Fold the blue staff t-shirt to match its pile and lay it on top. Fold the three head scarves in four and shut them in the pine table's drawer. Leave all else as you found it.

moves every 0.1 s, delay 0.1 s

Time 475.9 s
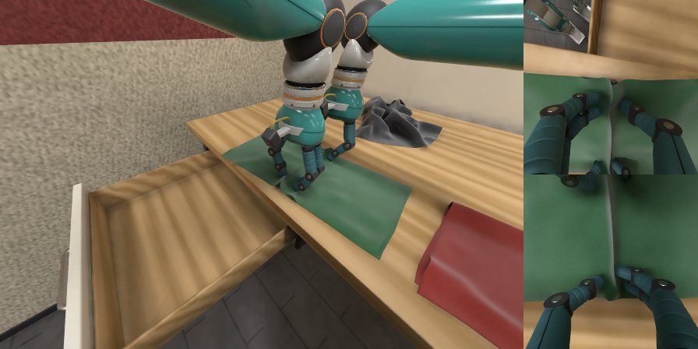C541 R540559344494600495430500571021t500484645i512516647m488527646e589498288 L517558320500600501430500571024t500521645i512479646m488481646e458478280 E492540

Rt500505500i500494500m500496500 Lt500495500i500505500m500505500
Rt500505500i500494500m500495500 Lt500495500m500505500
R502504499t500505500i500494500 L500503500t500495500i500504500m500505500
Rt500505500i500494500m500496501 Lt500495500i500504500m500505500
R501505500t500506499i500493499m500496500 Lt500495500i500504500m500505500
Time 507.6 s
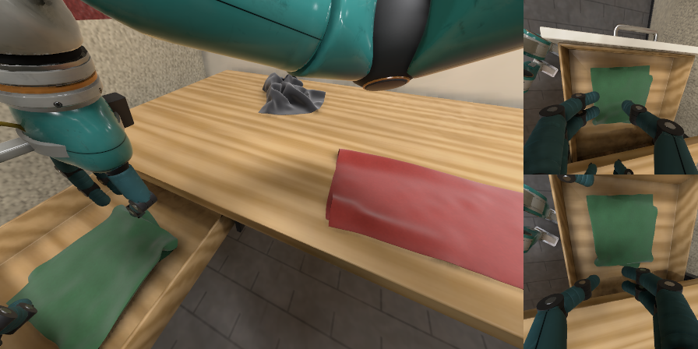C545 R450547287477597506410477537030t500476645i512523646m488523646e531506312 L438547255478597509410476537030t500524646i512476647m488477646e393464211 E463544

hold
hold
hold
hold
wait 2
B500500498
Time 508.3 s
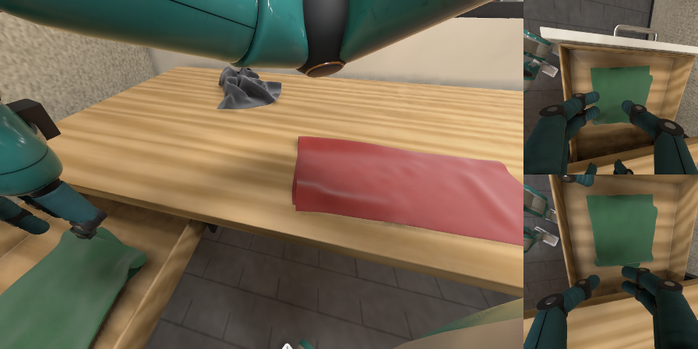C546 R442547279477597502405477523030t500476645i512523646m488523646e519506316 L435547246477597506406476523030t500524646i512476647m488477646e397464195 E454545

B499500491
B499500480
B498500469
R500500500 B497500458
B496500449
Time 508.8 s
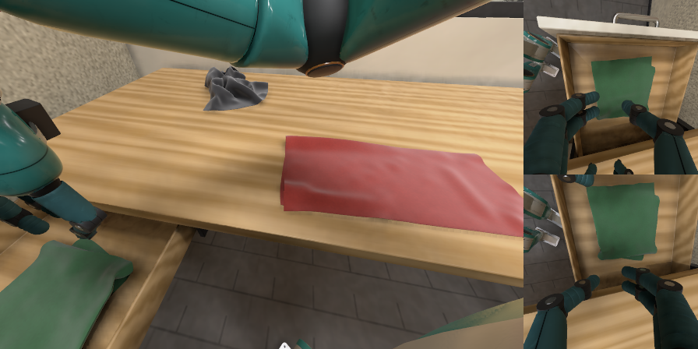C546 R442547278477597502405477523030t500476645i512523646m488523646e517506316 L435547246477597506406476523030t500524646i512476647m488477646e397464193 E454545

B496500441
B496501435
B495501430
B495500425
L501500500 B495500424
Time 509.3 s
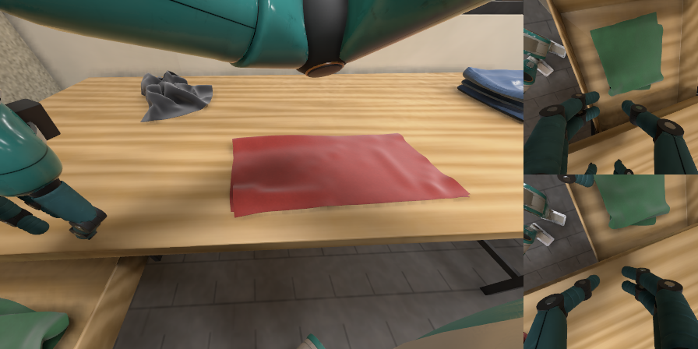C546 R442547278477597502405477523030t500476645i512523646m488523646e516506316 L435547246477597506406476523030t500524646i512476647m488477646e398464191 E454545

B495500423
B495501423
B495501427
B495500432
B496500437
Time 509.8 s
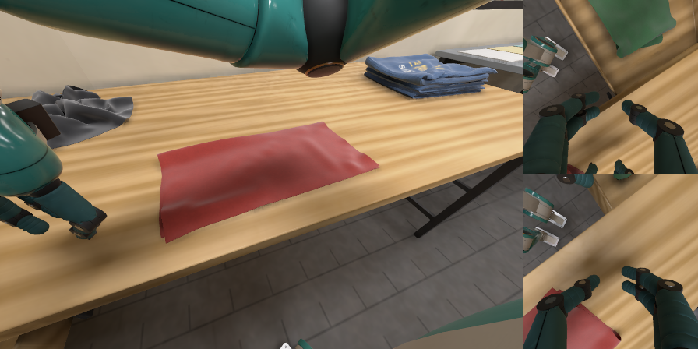C546 R442547278477597502405477523030t500476645i512523646m488523646e516506316 L435547246477597506406476523030t500524646i512476647m488477646e397464192 E454545

B496500444
B497500453
B498500462
B498500473
B499500484
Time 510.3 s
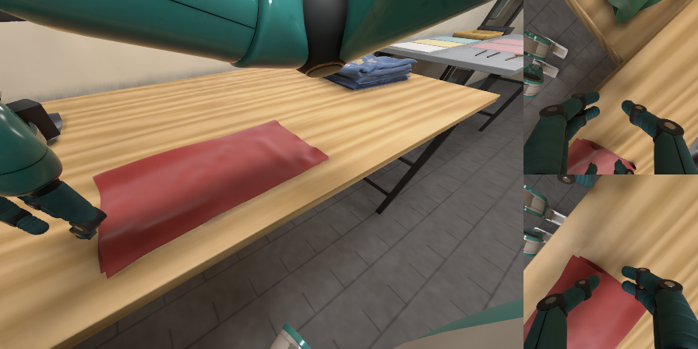C546 R442547278476597502405477523030t500476645i512523646m488523646e517506316 L435547246477597506406476523030t500524646i512476647m488477646e397464194 E454545

hold
hold
hold
hold
hold
E511500
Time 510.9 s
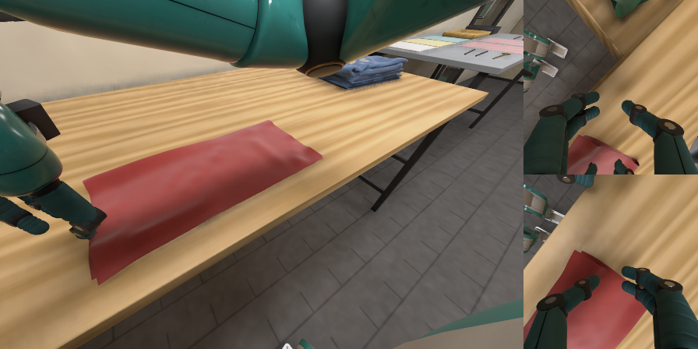C546 R442547278477597502405477523030t500476645i512523646m488523646e518506316 L435547246477597506406476523030t500524646i512476647m488477646e397464195 E454545

E535500
E565500
E586500
E587500
E565500
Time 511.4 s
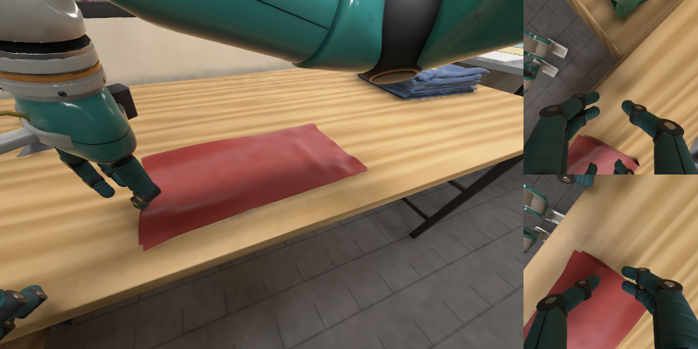C546 R460547295478597509418477552030t500476645i512523646m488523646e545506306 L443547266480597513418476552030t500524646i512476647m488477646e391464230 E473545

hold
hold
hold
hold
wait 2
R501500501t500499500i500501500m500501500 L501500500
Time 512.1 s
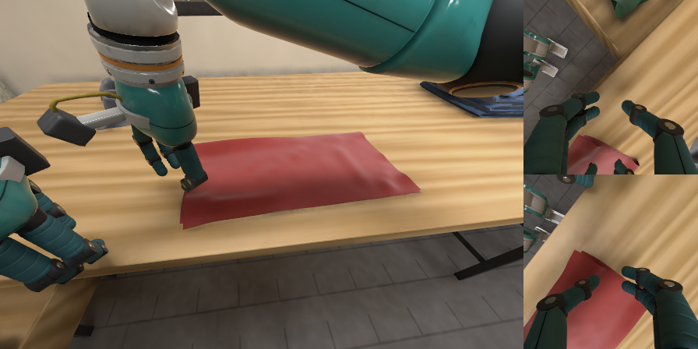C546 R469547300480597512425477562030t500476645i512523646m488523646e554506300 L448547273482597515425476562030t500524646i512476647m488477646e392464244 E480545

R503498504500498500500t500490500i500510500m500510500 L505498502500498500500t500509499i500492499m500491500
R507496507499496499500t500487500i500513500m500513500 L510496504500496499500t500513499i500488499m500487500
R513494513499494499500 L518494507499494498500t500511500
R518493519498492498500 L525493510498492498500t500506500
R520492521498491498500 L529492511499491498500i500497500
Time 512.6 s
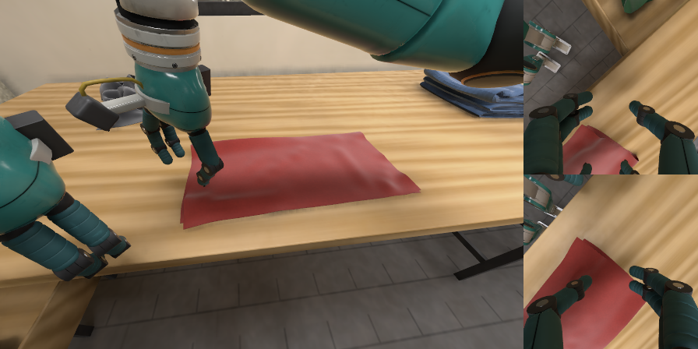C546 R473545304480598509420478556053t500464645i512535646m488535647e557504302 L454545276483598513421478557053t500536645i512466646m488466647e395465248 E480545

R520493520498490498500 L529492511499490498500
R519494519498490498500 L528494512499490497500
R518495519498490498500 L528495512499490497500
R518496519498490498500 L528496511499490498500
R519496518498491498500 L529497512499491498500
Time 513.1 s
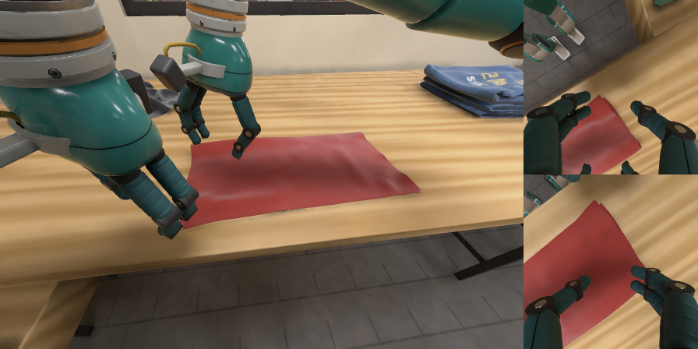C546 R484542315483599502410484541056t500463645i512536646m488536646e566499305 L470542282485599508410483541056t500537645i512464646m488464646e407466258 E480545

R519497516498491498500 L528498512499491497500
R518499516499490498500 L528498512499490497500
R518500515499490498500 L528499512499490497500
R517500514499490498500 L528500512499490497500
R517501514499491497500 L528502512500490497500
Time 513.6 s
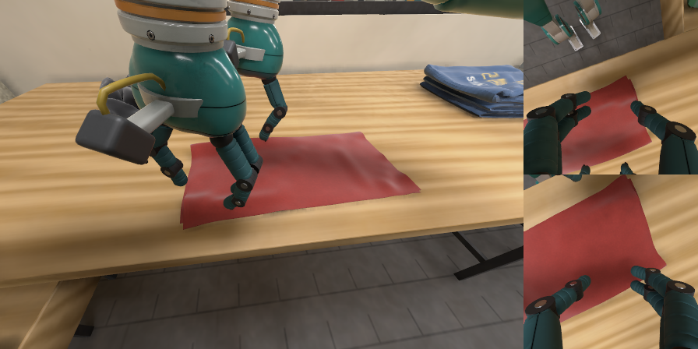C546 R495541324487599496403488522056t500463645i512536646m488536646e574494306 L487541289489599502403489522056t500537645i512464646m488464646e423470266 E480545

R517503513499491497500 L528503512500491497500e524503508
R517505513500490497500 L528504512500491497500
R517505512500490497500 L527505512500491497500
R516506512499491497500 L527507512500491497500
R515507511499491497500 L527507512501491497500
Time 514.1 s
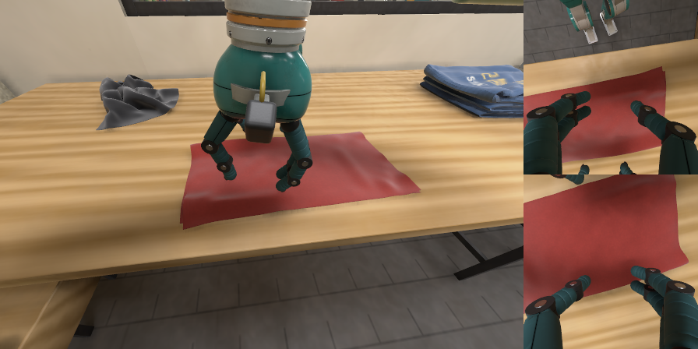C546 R504543331493600493400494506056t500463645i512536646m488536646e577492307 L501543295493600501400493506056t500537645i512464646m488464646e434473269 E480545

R515509510500491498500 L527509512501491497500
R515510510500491498500 L526510512500491497500
R515511509500491497500 L526510513500491498500
R514510508500491497500 L524510512500491498500
R510508506500493498500 L518508509501493498500
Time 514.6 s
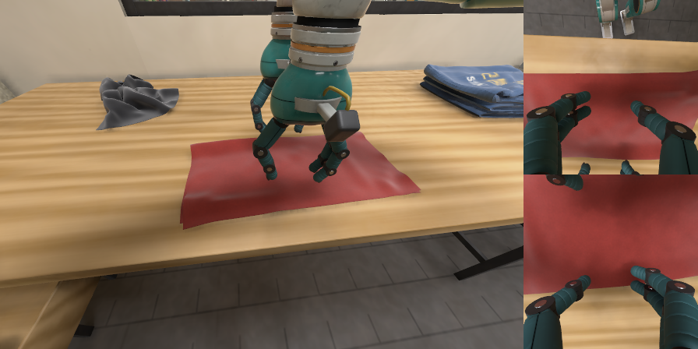C546 R512548336499600492401498488056t500463645i512536646m488536646e579491307 L516548302498600500401498488056t500537645i512464646m488464646e449478271 E480545

R506506503500496499500 L512506506501496498500
R502503501 L506503503
hold
L500500500500500500500
hold
R500500500
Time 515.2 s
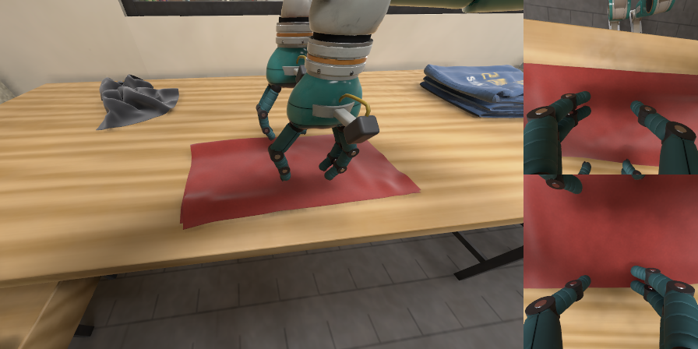C546 R515550337501600492402500483056t500463645i512536646m488536646e580491306 L521550305500600500401500483056t500537645i512464646m488464646e455480270 E480545

hold
R500501500 L500501500
R500503499 L500503500
R500506498 L499505499
R499508498 L499507499
R499509498 L499509499
R499510498 L499510499
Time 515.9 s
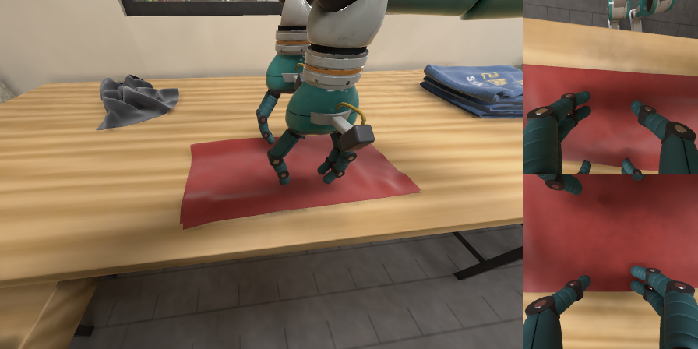C546 R514553337501600492402500483056t500463645i512536646m488536646e580492306 L520553304500600500401500483056t500537645i512464646m488464646e455481270 E480545

R499509499 L499508499500499500500
R500507499 L499506499
R500504499 L500504500
L500502500
hold
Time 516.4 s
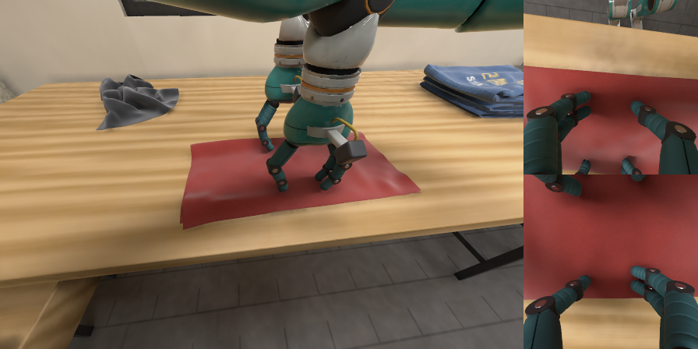C546 R514557336501600492402500483056t500463645i512536646m488536646e579494305 L520556304500600500402500482056t500537645i512464646m488464646e455484269 E480545

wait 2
R500501500
R500503500 L500502500
R500504500 L500503500
R501504499499500499500 L500504500
R501504500
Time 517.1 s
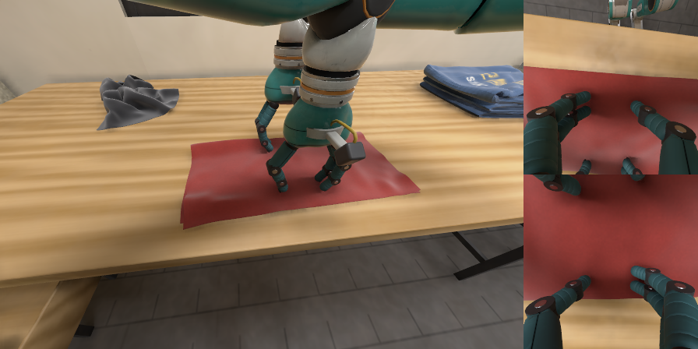C546 R514557336501600492402499483055t500463645i512536646m488535646e579495305 L520557304500600500402500482056t500537645i512464646m488464646e455484269 E480545

Rm500501501
hold
R501504500 Li500499501
Rm500501502 Lm500499501
hold
R501504500500500499500m500502502
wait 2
Rt500505500i500495500m500496501 Lt500495500i500505500m500505500
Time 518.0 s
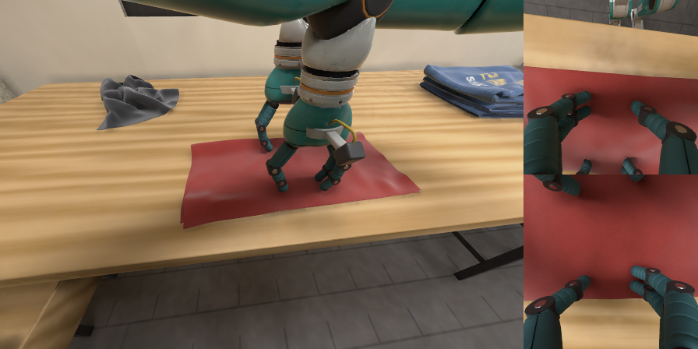C546 R514557336500600492402499482055t500463645i512536646m488535646e579495305 L520557304501600500402501482056t500537645i512465646m488464646e455484270 E480545

L500503500
R502503500t500505500m500495500
R502503500t500505500i500495500 Lt500495500i500505500m500505500
Rt500505500i500495500m500495500 Lt500495500i500505500m500505500
Rt500505500i500495500m500500501 Lt500495500m500505500
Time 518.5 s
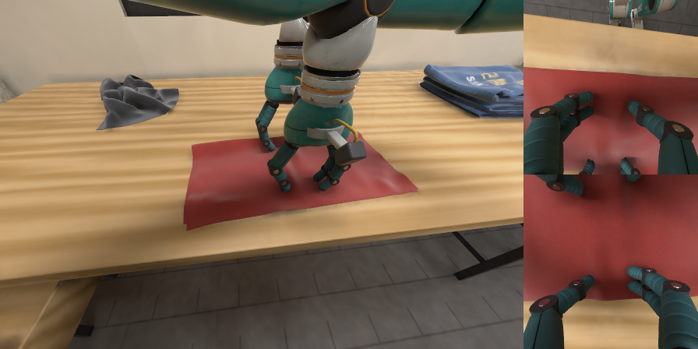C546 R514557336500600492402499482044t500469645i512529646m488532646e579495305 L520557304500600500402500482046t500532645i512469646m488470646e455484269 E480545

R501504500t500505500i500495500 L499503500t500495500i500505500m500505500
Rt500505500i500495500 Lt500495500i500505500m500505500
Rt500505500i500495500 Lt500495500m500505500
Rt500505500i500495500 Lt500495500i500504500m500505500
Rt500505500i500496500 Lt500495500i500504500m500504500
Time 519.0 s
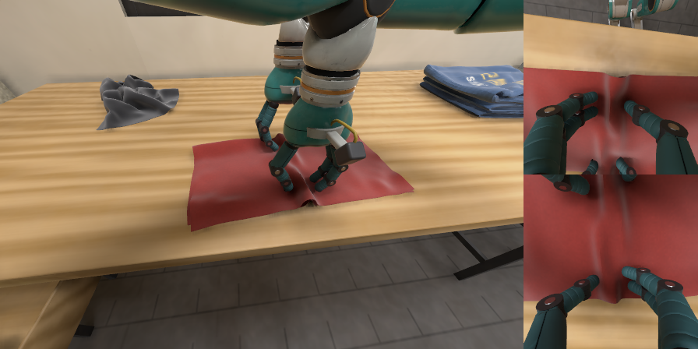C546 R514557336501600492402499482034t500476645i512523646m488532646e579495305 L520557304500600500402500482035t500527645i512475646m488475646e455484270 E480545

Rt500505500i500496500 Lt500495500i500504500m500504500
Rt500505500i500496500 Lt500495500i500504500m500504500
Rt500505500i500495500 L500504500t500495500i500504500m500504500
Rt500505500i500495500 Lt500495500i500504500m500504500
Rt500505500i500495500 Lt500495500i500504500m500504500
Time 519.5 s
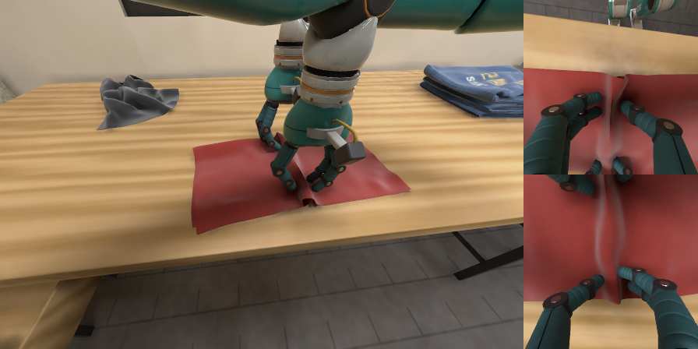C546 R514557336501600492402499482025t500483645i512517647m488532646e579495305 L520557304500600500402500482024t500521645i512480646m488480646e455484270 E480545

Rt500505500i500495500 L500503500t500496500i500504500m500504500
Rt500505500i500494500 Lt500496500i500504500m500504500
Rt500501499i500493499m500501500 Lt500496500i500504500m500504500
Rt500506498i500494498m500496500 L500504500t500496500i500504500m500504500
R501504499t500513494i500488495m500490498 Lt500496500i500504500m500504500
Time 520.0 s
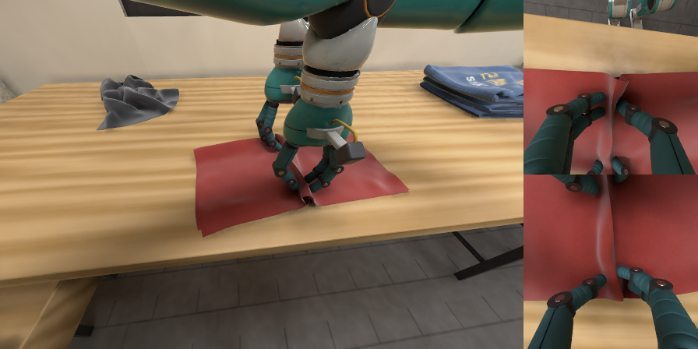C546 R514557336501600492402500483022t500485646i512516648m488532646e579495306 L520557304500600500402500482013t500516645i512485646m488485646e455484270 E480545

Rt500520491i500484493m500485497 Lt500496500i500504500m500504500
Rt500518491i500484493m500486497 L500503500t500496500i500504500m500504500
R501503501 Lt500496500i500504500m500505500
R501503501t500511495i500487495m500494499 Lt500495500i500504500m500505500
Lt500495500i500505500m500505500
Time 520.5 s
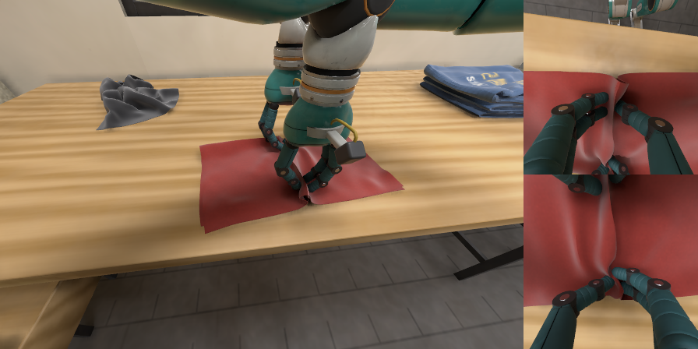C546 R514558336501600491402500483000t500497642i512510645m488517644e579495305 L520557304500600500402500482004t500511646i512490647m488490647e455484270 E480545

R501504501 L500504499t500499500i500505500m500506500
Rt500511495i500486495m500496499 Lt500500499i500506499m500507499
Ri500485495m500495499 Lt500500499i500507499m500503499
Li500507499
Rt500512494
Ri500484494 L499504499t500492497i500506497m500507497
Rm500494498 Lt500485493i500510494m500513494
Lt500479490i500515492m500517492
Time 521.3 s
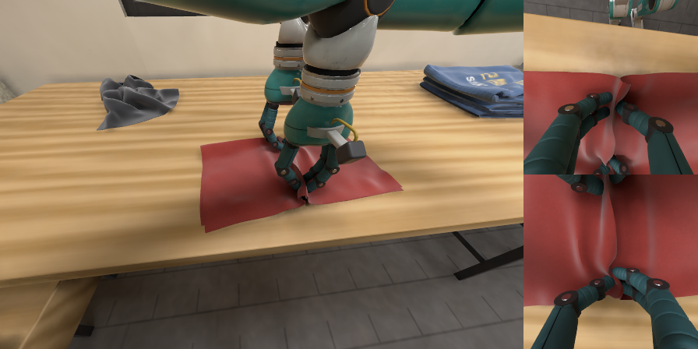C546 R514558336501600491402500482000t500497642i512510646m488517644e579495305 L520557304500600500402500482002t500513646i512494647m488493647e455484270 E480545

R501504500t500513494
hold
R501504501
Rt500513493i500483493
hold
Rm500494498 L499504499
R500503500
hold
R501504501
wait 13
R500502501 L499502499
R500499501 L499500498
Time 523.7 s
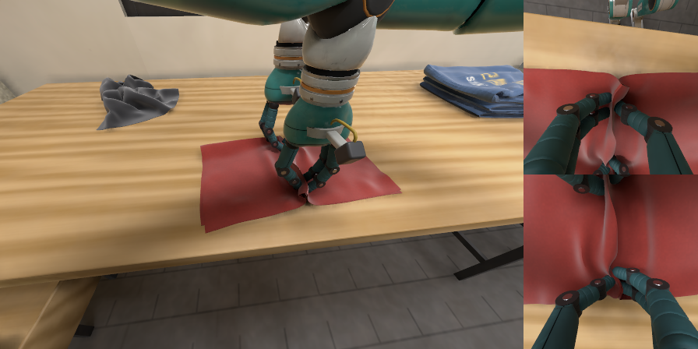C546 R514557336501600491402500483000t500498643i512510646m488517644e579495305 L520557304500600500402500482000t500511645i512494646m488494646e455484269 E480545

R500494501 L499495498
R500488501 L500491499500501501500
R500486501501500501500t500513493i500482493 L500488499500501502500
R501487500 L501488499
R501487500500500502500m500495499 L501488499500500501500
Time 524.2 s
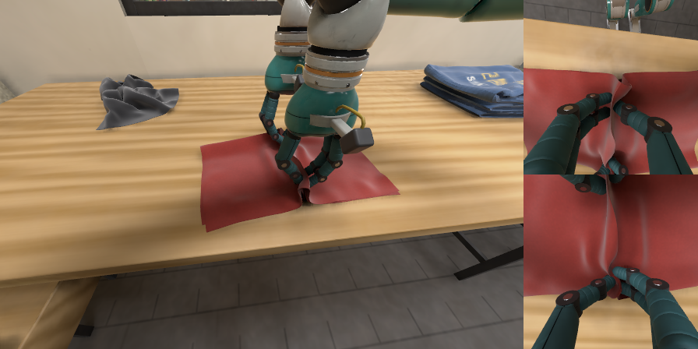C546 R514552336501600492402499483000t500498643i512511647m488515644e580493306 L520552304498600501402498483000t500511645i512495646m488494646e455482270 E480545

R500486501t500513493 L500487500500500501500
R500487500500500501500i500481492 L500487500499500502500
R500487500500500501500m500495498 L500487500
R500487500500500501500t500514492 L501487499500500501500
R500488500500500501500 L500487499
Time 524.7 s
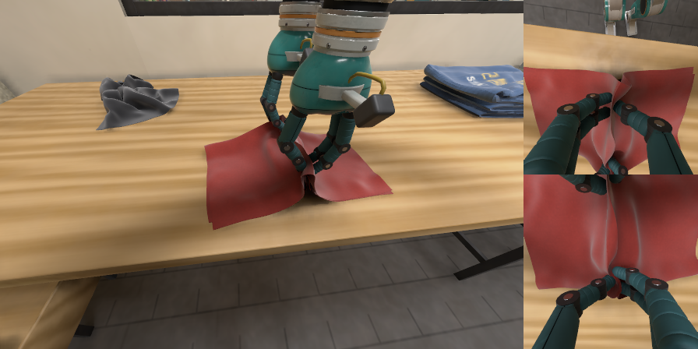C546 R514544336498600492402497483000t500498643i512510647m488514644e582490307 L520545304496600500402496483000t500511645i512495646m488494646e456477271 E480545

R500491500500500501500 L500490500500500501500
R500495500 L500494500
R500498500
hold
hold
hold
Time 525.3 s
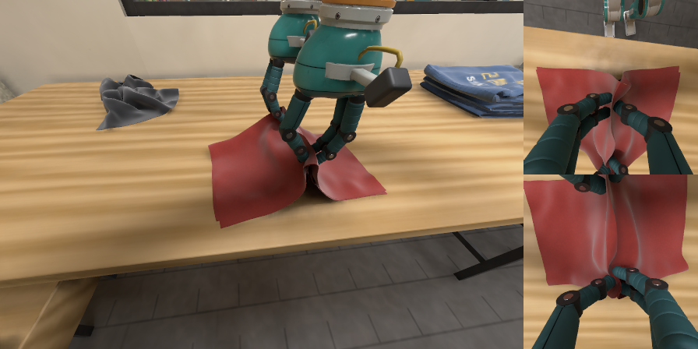C546 R514541336497600492402496483000t500498643i512510647m488514644e583488307 L520541304495600501402495483000t500511645i512495646m488494646e456475271 E480545

hold
R500496501500500501500 L501495500500500501500
R500489501500500502500 L501489500500500502500
R501481500500500503500 L501481499500500502500
R501475500500500503500 L501475499500500503500
R501472501500500503500 L500471500500500504500
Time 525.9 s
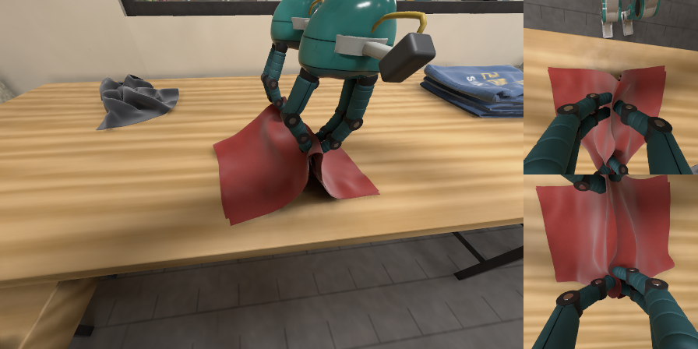C546 R514534336493600493402492483000t500498643i512510647m488514644e584486307 L520534304492600501402492483000t500511645i512495646m488494646e457472272 E480545

R500472501500500504500 L501471500500500504500e507479501
R500472501500500504500 L501472500500500503500e507479501
R501471501500500504500 L501472499500500504500
R501471501500500504500 L500471499500500504500
R501472500500500503500 L501471499500500503500
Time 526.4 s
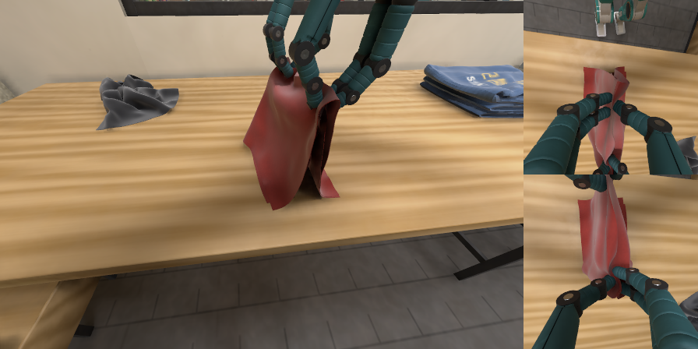C546 R514517336485599493403484482000t500498643i512510647m488514644e588479308 L520516304484599501403484483000t500511645i512495646m488494646e461459272 E480545

R500471501500500503500 L501472500500500504500
R500472501500500504500e504482502 L501473500500500504500e510478497
R501479501500500503500e506481501 L501479499e507478497
R501487501e504486500 L500486499500500502500e504484497
R500494501500500501500m500495498e502493500 L500493500e503492499
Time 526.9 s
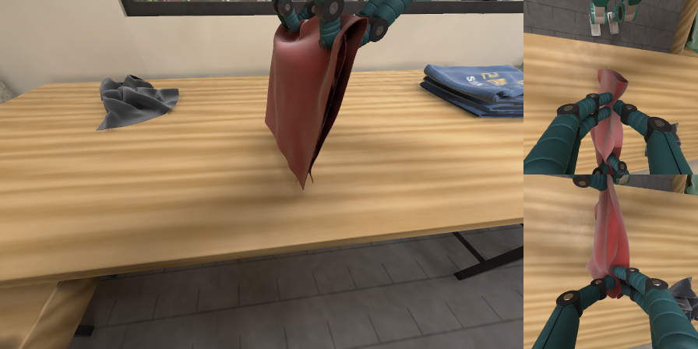C546 R514504336480598493404479482000t500498643i512510647m488514644e589472309 L520504304479598502404480483000t500511645i512495646m488494646e464450271 E480545

hold
L500501500
hold
hold
hold
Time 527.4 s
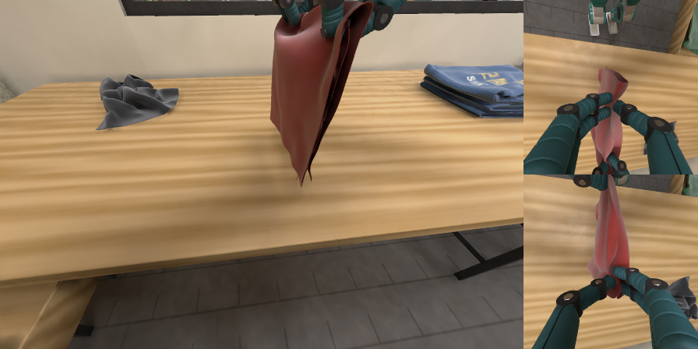C546 R515503336480598493404479482000t500498643i512510647m488514644e590470309 L520503304478598502404479483000t500511645i512495646m488494646e465448271 E480545

hold
hold
B500500501
B500500506
B501500516
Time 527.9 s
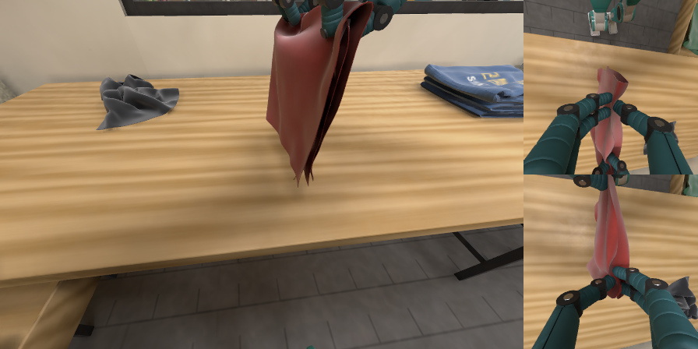C546 R515503336480598493404479482000t500498643i512510647m488514644e590470309 L520503304478598502404479483000t500511645i512495646m488494646e466448271 E480545

B502500527
B503500538
B504500547
R499500501 B504501556
B504501563
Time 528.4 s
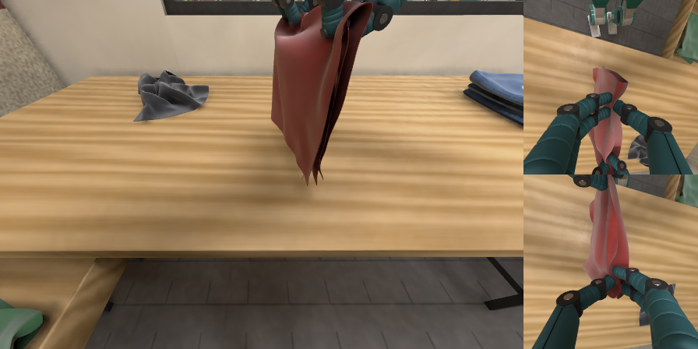C546 R515503336480598493404479482000t500498643i512510647m488514644e592470307 L520503304478598502404479483000t500511645i512495646m488494646e467448271 E480545

B505500569
B505500574
B505501576
B505501576
B505501576
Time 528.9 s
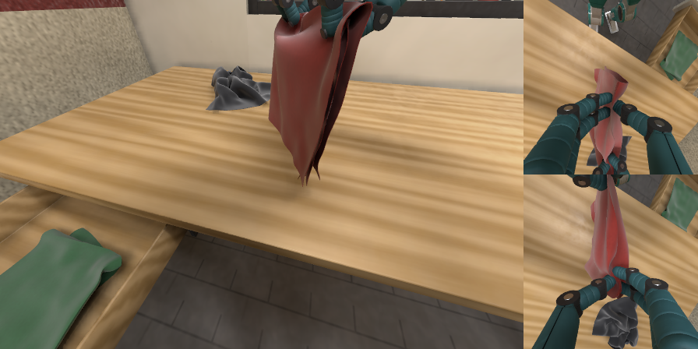C546 R514503336480598493404479482000t500498643i512510647m488514644e593470306 L520503304478598502404479483000t500511645i512495646m488494646e467448272 E480545

B505500573
B505500569
B505500565
B504501558
B503501548
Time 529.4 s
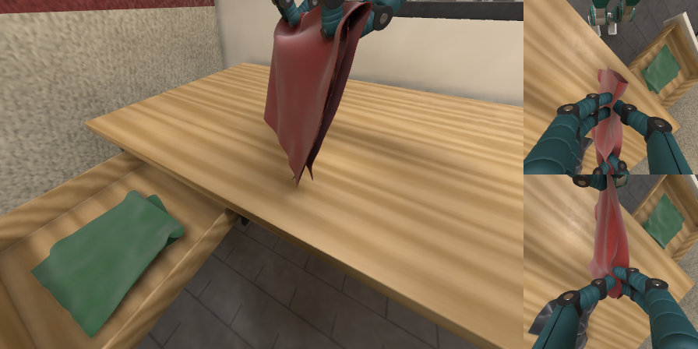C546 R514503336480598493404479482000t500499643i512510647m488514644e592470307 L520503304478598502404479483000t500511645i512495646m488494646e467448271 E480545

R500500500 B503500539
B502500529
B501500518
hold
hold
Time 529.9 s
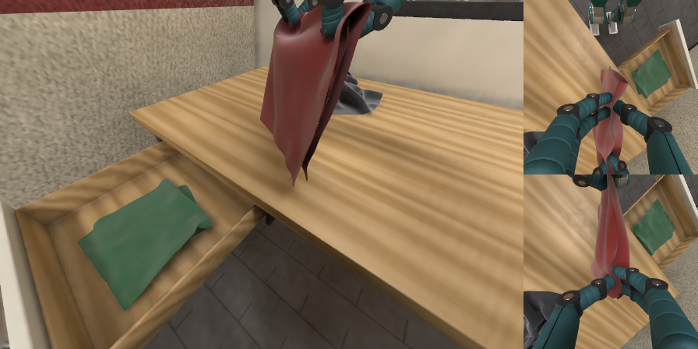C546 R514503336480598493404479482000t500499643i512510647m488514644e590470309 L520503304478598502404479483000t500511645i512495646m488494646e465448271 E480545

hold
hold
hold
R500500500 L500500500
E503499
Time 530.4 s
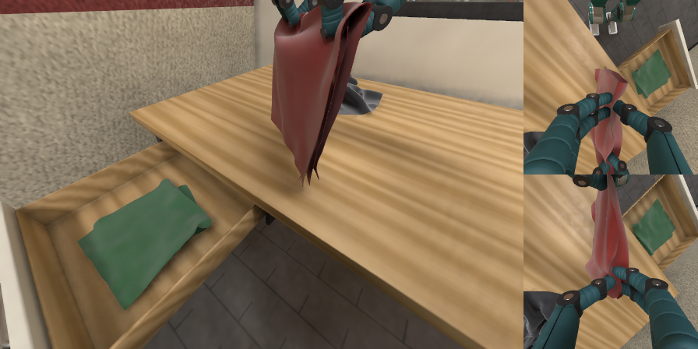C546 R514503336480598493404479482000t500499643i512510647m488514644e590470309 L520503304478598502404479483000t500511645i512495646m488494646e465448271 E480545

E521496
E550490
E577485
E588483
E575485
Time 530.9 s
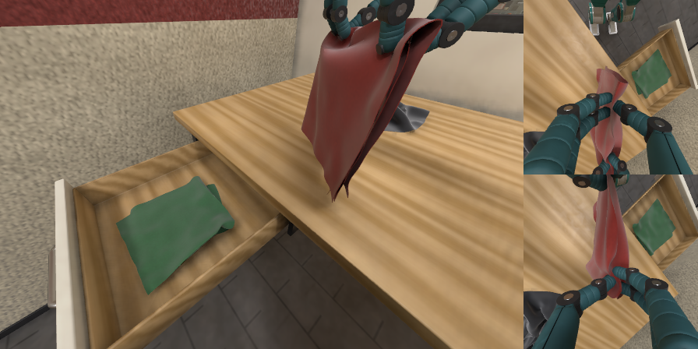C542 R542504328479598499403479509000t500499643i512510647m488514644e608471281 L539504296480598507403479509000t500511645i512495646m488494646e477449278 E496542

E547491
hold
hold
hold
hold
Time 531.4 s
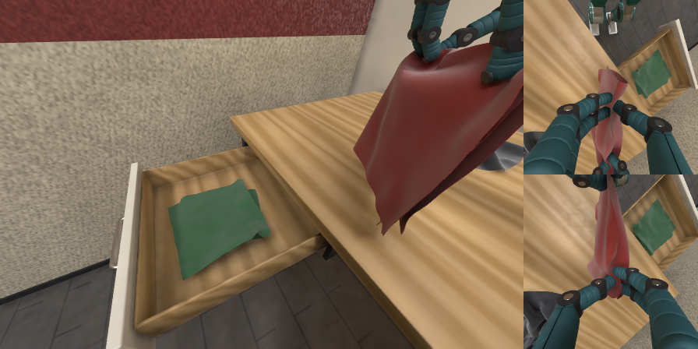C541 R558505320479598502405479524000t500499643i512510647m488514644e614472263 L549505288481598511406479525000t500511645i512495646m488494646e486450281 E505540

hold
hold
hold
hold
hold
hold
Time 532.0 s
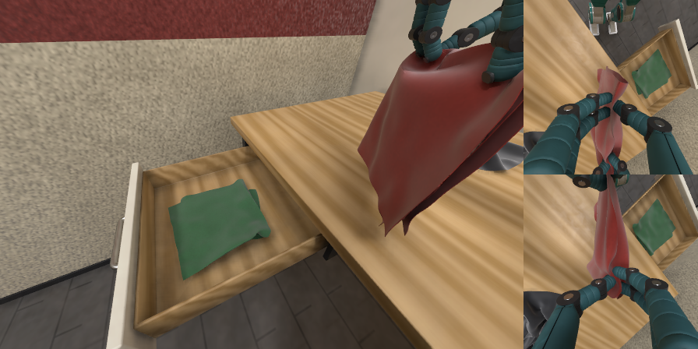C541 R558505320479598502405479525000t500499643i512510647m488514644e614472263 L549505288481598511406479525000t500511645i512495646m488494646e486450281 E505540

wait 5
R497500504500501500500 L495500503500501500500
R494500507500503501500 L490500508500503501500
R489500512501506502500 L482500514500506502500
R485500516501508502500 L476500518501508502500
R483500517501509502500 L473500520501509502500
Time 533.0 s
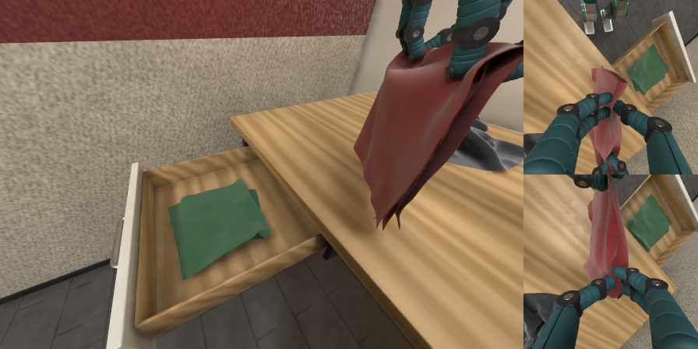C541 R554505324477597504408477531000t500499643i512510647m488514644e612472265 L543505293480597512408477531000t500511645i512495646m488494646e482450284 E505540

R483499517501509502500 L473500520500509503500e476491510
R483500516501509502500 L474500519500508503500e477486507
R483500516502509502500 L474500519501508503500e476490507
R482499516502509503500 L473500519501509503500
R481500515501509503500 L472501519500509503500
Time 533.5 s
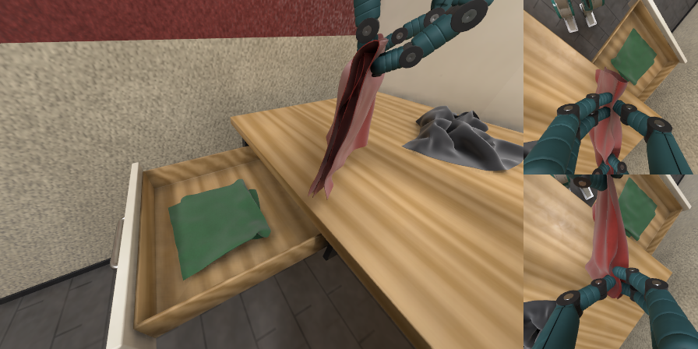C541 R544505333474596510415473546000t500499643i512510647m488514644e604472271 L529505304478596517415472546000t500511645i512495646m488494646e468446289 E505540

R481501515502508503500 L472500519501508503500
R481500514504508503500 L472500519503507504500
R481500513504508503500 L472500518503507504500
R481500513504507504500 L472500518503507504500
R480501513503507504500 L472501518503507504500
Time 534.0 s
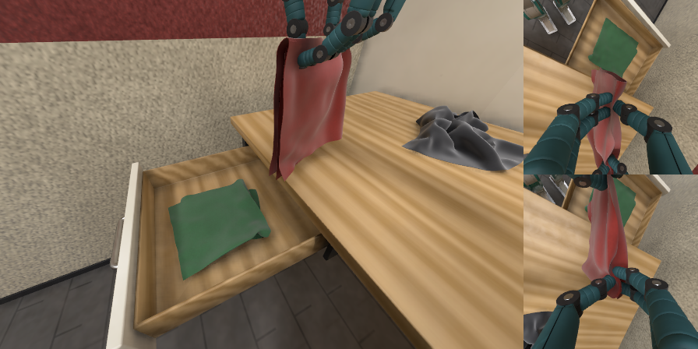C541 R533505341471594518425465557000t500499643i512511647m488514644e597473275 L513505315475594524425465557000t500511645i512495646m488494646e455445293 E505540

R480501512503508504500 L472501518503507504500e478495501
R479501512504508504500 L471501518503507505500
R479501511504508504500 L471500517503507505500
R478502511503508503500 L471502517503507504500
R477501511504507503500 L470501517503507504500
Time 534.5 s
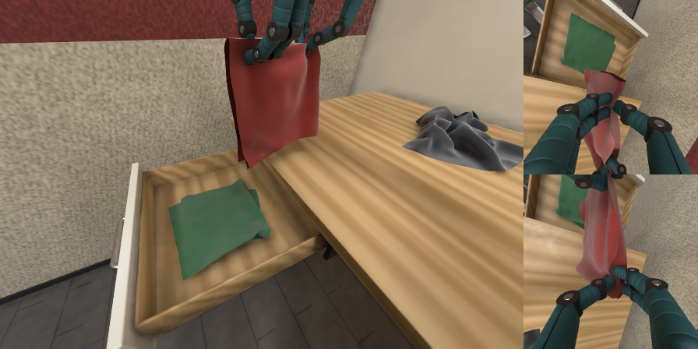C541 R520505348467590529438456565000t500499643i512511647m488514644e588476279 L496505326471590534438456565000t500511645i512495646m488494646e440443293 E505540

R476501511504506504500 L469501516504506504500
R476501510504505503500 L469501514504505504500
R475501508505505503500 L468501513504504503500
R474501507505505503500 L467501512504504503500
R473502506504504502500 L467502511504504503500e474496494
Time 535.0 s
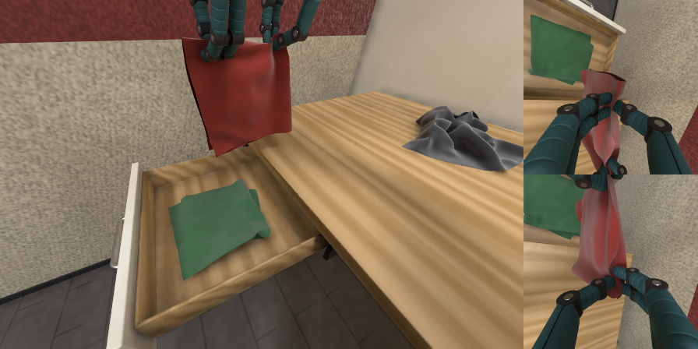C541 R507506353465585539447448567000t500499643i512511647m488514644e581477281 L481506333470586542447449567000t500511645i512495646m488494646e428443292 E505540

R473502506504504502500e482499505 L467502510504503503500
R473502506504504502500 L467501510504503503500
R472502506504504503500 L467501510504503503500e472505492
R472503506504504503500 L466503511504503503500e472507491
R472504507504505502500 L466504511505504503500
